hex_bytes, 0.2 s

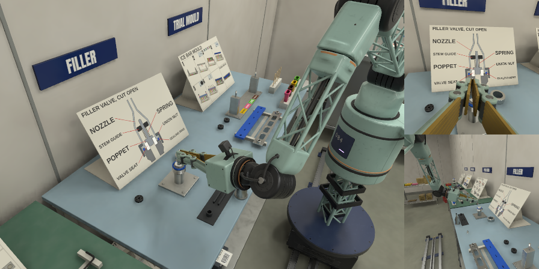R -37 597 720, -68 33 66, 72 10 69, 4. Base. Camera 751, 2 58 82, 100 -4 0

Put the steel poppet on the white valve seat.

7FA85286C84D8CD720FFF800800800
